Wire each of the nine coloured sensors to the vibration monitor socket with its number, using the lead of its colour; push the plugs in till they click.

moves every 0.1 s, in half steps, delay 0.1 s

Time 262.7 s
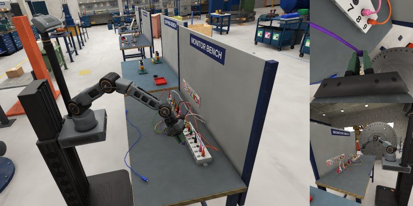C529 R521677451541586468579449465013e428599493

R517496517529516485500
R517500519531518485500
R519502521531518485500
R519506521529518485500
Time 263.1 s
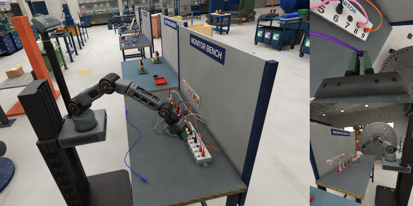C529 R525677455547586481567451444013e428600492

R519510521528518487500
R521514521528518487500
R521516521528518487500
R521518521530518489500
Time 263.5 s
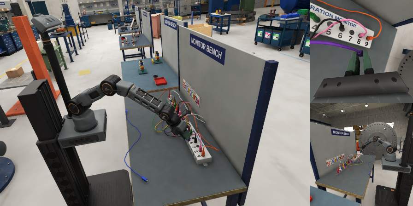C529 R529678459554584491554458428013e430603491

R521522519530518489500
R523524517530518489500
R523526517530518491500
R523526517530520491500
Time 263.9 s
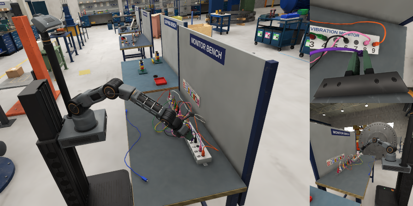C529 R535683464561579503538474411013e432608490

R524528515528520491500
R524532511528520491500
R524532509528520491500
R514518504516512495500
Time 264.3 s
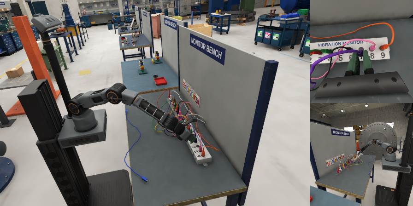C529 R540690467567573510522493403013e435616489

R504504500
hold
R500500500500500500500
hold
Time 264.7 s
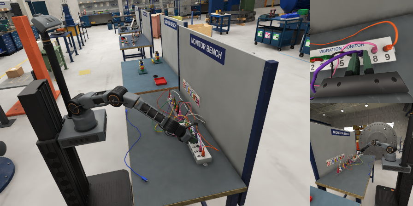C529 R542692468570571512517500401013e436619489

hold
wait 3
R506514500500500498500
R514526500
R512526502502500498500
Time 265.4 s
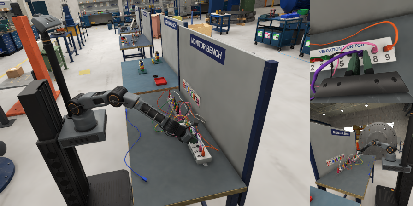C529 R542693468570570512517500401013e437620489

R504518502
R500516500500500500500
R500522498498500502500
R498528500500500504500
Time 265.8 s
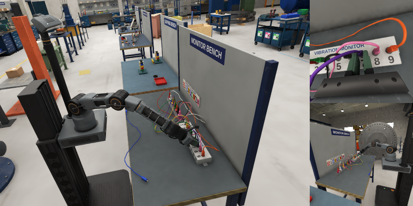C529 R544698468571570512517500401013e438625489

R498536500500500506500
R498546500
R498554500498500508500
R498554500
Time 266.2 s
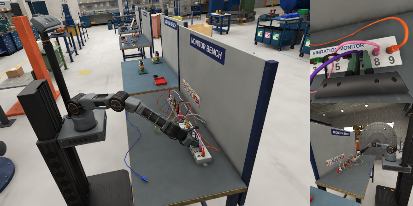C529 R544699468571569512517500402013e438628488

hold
hold
R498522502500502506500
R500500500502502504500
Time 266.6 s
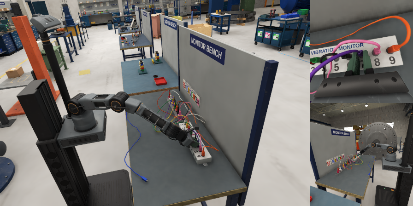C529 R544700468571569512517499402013e438629488

R500494500502500502500
hold
hold
R500498500500500500511
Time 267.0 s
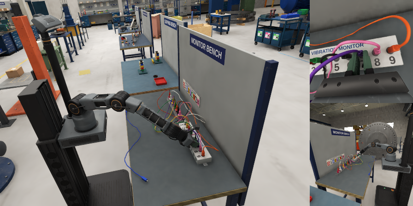C529 R544700468571570512517500401013e438627488

R500500500
R500502500
hold
hold
hold
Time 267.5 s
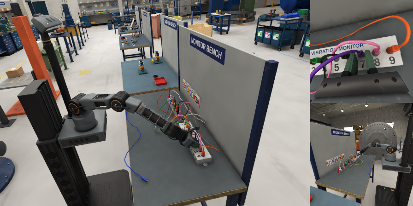C529 R544700468571570512517500401024e438627488

hold
hold
R492492498
R484482495
R483464483498504498500
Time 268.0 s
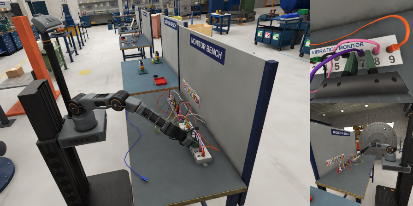C529 R544700468571570513517500401024e438626488

R483452473500506498500
R471438473504508502500
R455430480508512506500
R438432502516516511500
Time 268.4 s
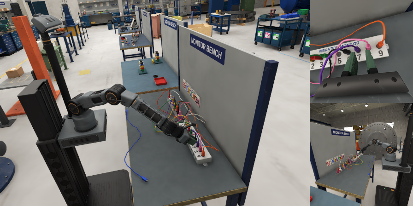C529 R539689463571569510513501401024e434615487

R425448526523518517500
R419464543527518519500
R418478555527516519500
R418488565527516521500
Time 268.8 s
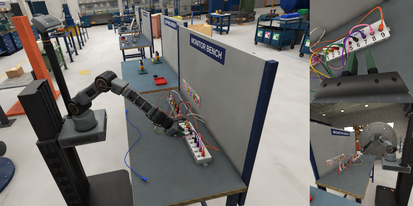C529 R521677469564575513497519402024e424596490

R418494573527516521500
R421500577527514521500
R423506580527514521500
R423508582527514521500
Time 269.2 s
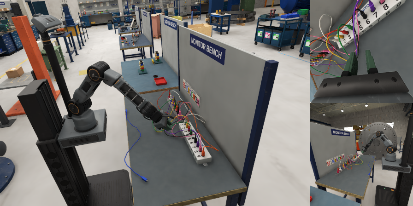C529 R504675485555581522482537409024e415583496

R425510584525512521500
R425512584525512521500
R427514584525512521500
R429516584523512523500
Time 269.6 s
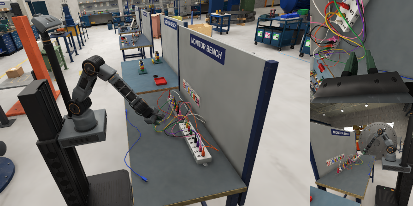C529 R488677502545583532466549420024e408576502

R429518584523512523500
R431518584523510523500
R429518586523510525500
R431520586521510527500
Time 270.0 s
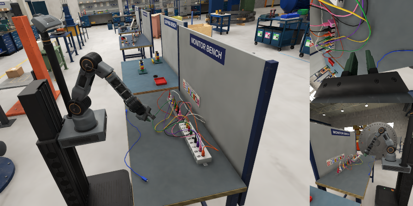C529 R474681518536584541453555431024e404573508

R431520586519510527500
R433520584519510527500
R435520584519510529500
R435522584517510529500
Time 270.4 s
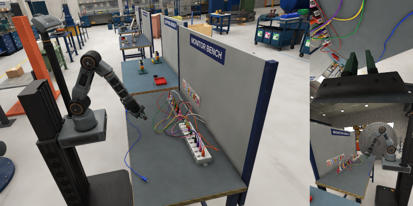C529 R459685537524583551437553444024e402572513

R435524586515510531500
R435524584513510530500
R437524586513512532500
R439522584513512532500
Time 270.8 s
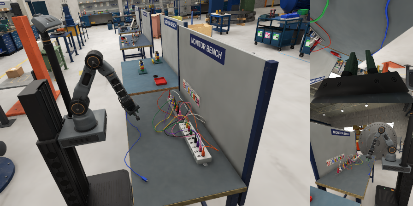C529 R443690558508580560420541456024e404573521

R439524584511512532500
R443524580509516532500
R447522578507518530500
R452520572507520530500
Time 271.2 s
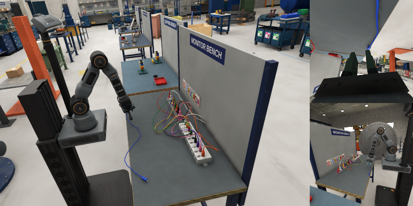C529 R430696576496576565408522469024e407577532

R458520567507520528500
R466518557505520524500
R472514547503520522500
R485508526502512512500
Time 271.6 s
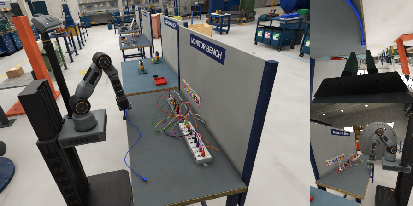C529 R421700590491572569401503484024e408581543

R496502508502504504500
hold
hold
hold
hold
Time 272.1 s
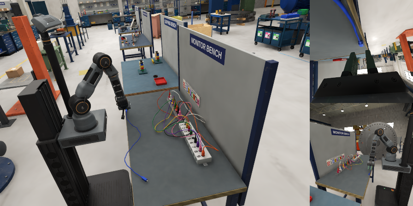C529 R420700592491571570401500488024e408583545

hold
R497516522
R495532542500498500500
R495536540
R497532526
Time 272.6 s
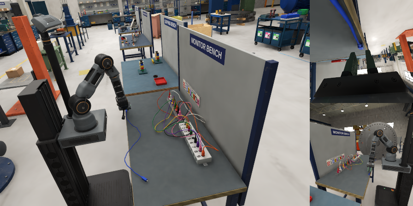C529 R420704597491571570401500487024e409586550

R498522510
R500514504
R500508500
hold
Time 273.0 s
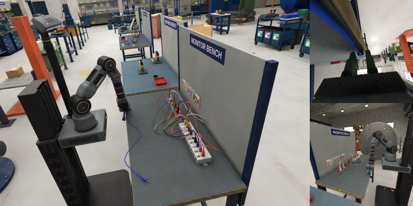C529 R419709600491571570401500487024e411591554

hold
R500500500500500500476
hold
hold
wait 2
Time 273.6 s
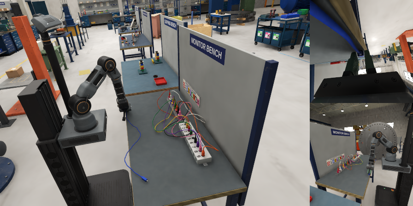C529 R419710600491571570401500487015e411591555

hold
hold
hold
R516478505498486494500
R532458509498472488500
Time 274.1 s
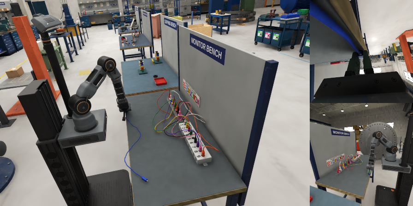C529 R419710600491571570401500487013e411591554

R546450514499470482500
R554450514499472478500
R560452516497474476500
R566454516495476474500
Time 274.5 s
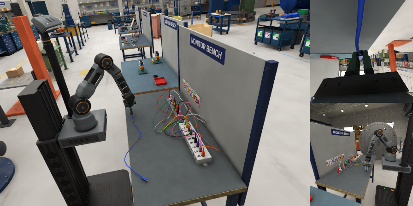C529 R430698603485574566408514464013e409585549

R570456516495476472500
R570458514495478472500
R570460514493480472500
R572462514491482470500
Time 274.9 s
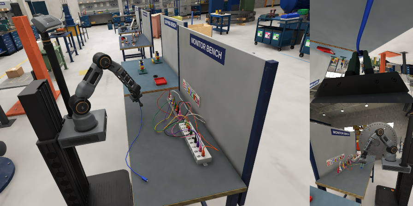C529 R445689607490579560420530448013e407583546

R574466514489484470500
R574468514489484470500
R576468514489484470500
R574470514489486470500
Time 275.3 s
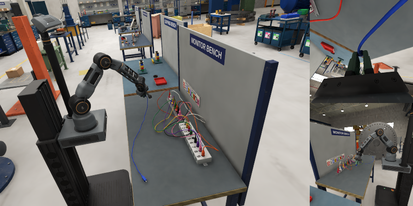C529 R462681610502585553437542435013e408583546

R572474514487486470500
R572478514485486469500
R572480512485488467500
R570484510485488467500
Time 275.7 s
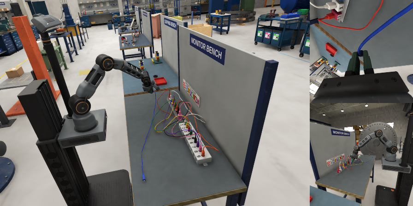C529 R476676612515588546452547425013e411586548

R568488512485488469500
R568492512483488471500
R564496510483488469500
R560500508483490469500
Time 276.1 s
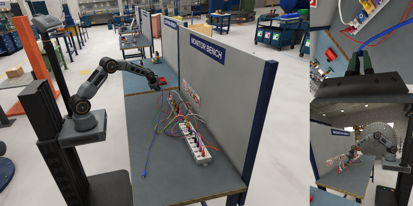C529 R491674615531588537471546416013e415592551

R558504508481490471500
R554510508479488471500
R548516508479488471500
R544522505479488473500
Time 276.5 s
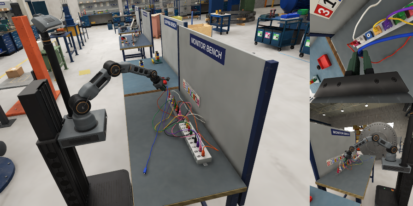C529 R504675616547584528488537408013e418600555

R540528503477488475500
R534534501475486475500
R526542501475486477500
R520548501475486479500
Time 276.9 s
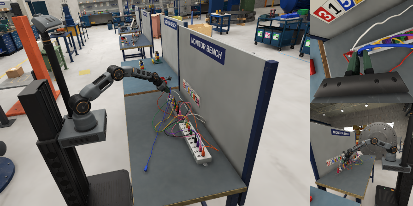C529 R513681617561577519503521402013e421609560

R514550500477484483500
R508546498478486485500
R504528498486492492500
hold
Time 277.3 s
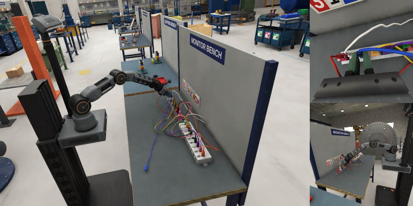C529 R517692617569571512516501401013e423618563

R500500498
hold
hold
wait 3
R504512500500500504500
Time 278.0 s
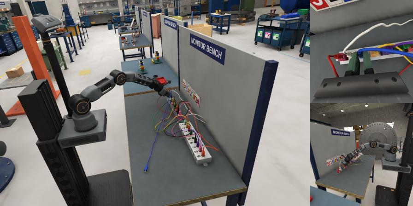C529 R517692617570571512517500401013e423619563

R506524500498500508500
R506526498
R502518498
R500518500
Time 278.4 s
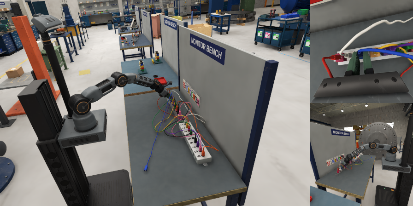C529 R518696617567573511517500401013e425623563

R498522500500500502500
R498528500500500504500
R498538500500500506500
R496546498498500508500
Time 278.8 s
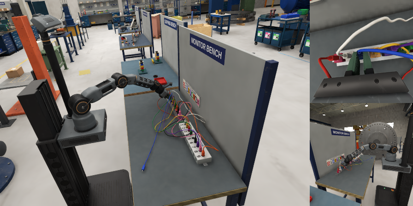C529 R518698617568573512517500401013e425626564

R496552498
R496554498
R496546498498500510500
hold
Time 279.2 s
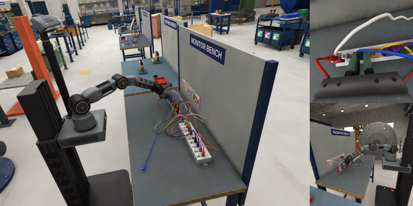C529 R518700617568572512517500401013e425628564

hold
R498522498498500506500
R500500500498500504500
R500494500
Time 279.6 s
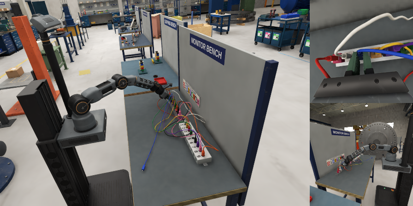C529 R518700617568573512517500401013e425627564

hold
R500494500500500498500
hold
hold
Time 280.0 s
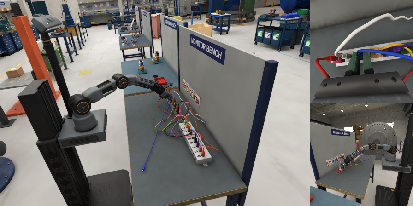C529 R518700617567574511517500401013e425626564

R500498500500500500511
R500502500
hold
hold
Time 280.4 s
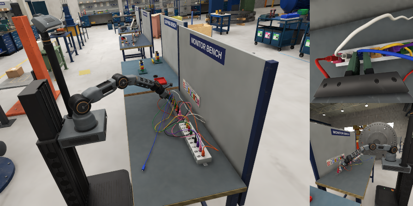C529 R518700617567574511517500401016e425627564

hold
hold
hold
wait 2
R492492500
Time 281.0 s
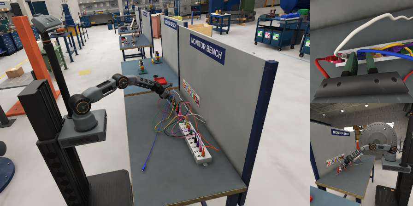C529 R518700617567573511517500401024e425627564

R484480497
R480460497500498504500
R480444495498494508500
R476428489494492512500
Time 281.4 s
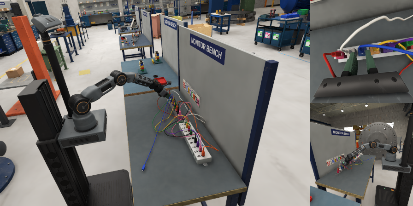C529 R515694617565575512518500402024e424620563

R471420479492490514500
R467418463491486516500
R464422447489484518500
R460436431485482520500
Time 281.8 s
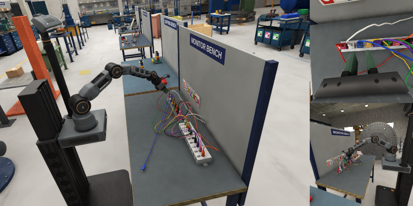C529 R508676611556582513527497404024e420604558

R461452417483482521500
R463468405483482519500
R465480399481482517500
R467492397481484517500
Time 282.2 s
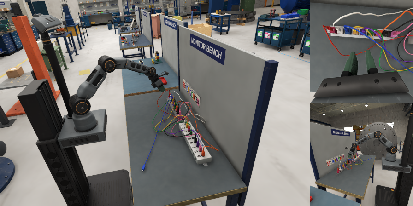C529 R501667595544589510539491408024e414589547

R469502395481484517500
R471510393481486515500
R472514393479486515500
R474516393479488515500
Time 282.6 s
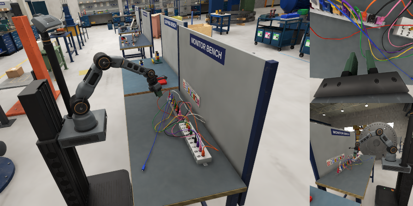C529 R493667569530595501553484417024e410581538

R475520395479488515500
R476524393479488515500
R477524395479490515500
R477526395479490515500
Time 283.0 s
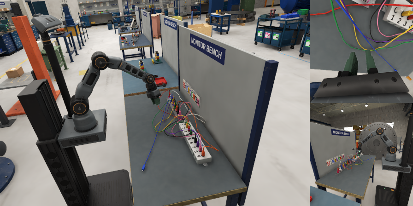C529 R488671549521597491562480424024e409578530

R477528395479488515500
R477530395479488517500
R477530397479490517500
R477530399479490517500
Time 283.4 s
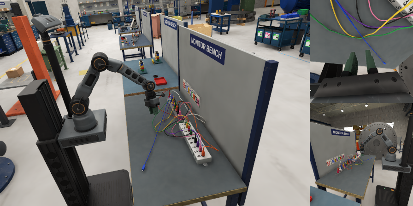C529 R482678523509597476572477434024e411578524

R479530399479488517500
R479532397479486519500
R479532397479486519500
R479530399481486519500
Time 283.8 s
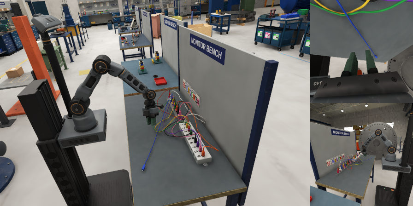C529 R477685501498593462581479445024e415580518

R479532397479486521500
R479532397479484521500
R479532397479482521500
R479530397479480521500
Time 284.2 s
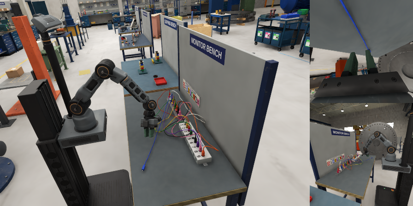C529 R473691481490586451588485456024e420585511

R481528401479480521500
R483526407481480519500
R485524415483482517500
R488520430488488514500
